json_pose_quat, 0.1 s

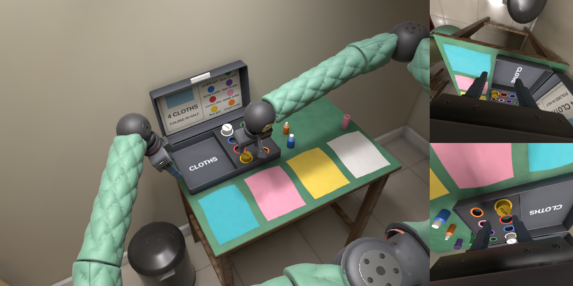R 621 295 96, 34 4 -94, -13 99 0, 46. L 579 553 155, 4 -34 -94, 99 12 0, 59. Camera -104 559 959, 66 -14 -73, -30 -95 -9
{"right": {"position": [0.621, 0.295, 0.096], "rotation": [0.174, -0.064, 0.983, 0.009], "gripper": 0.046}, "left": {"position": [0.579, 0.553, 0.155], "rotation": [0.131, 0.652, 0.737, -0.116], "gripper": 0.059}}

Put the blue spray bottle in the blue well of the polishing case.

{"right": {"position": [0.625, 0.261, 0.110]}}
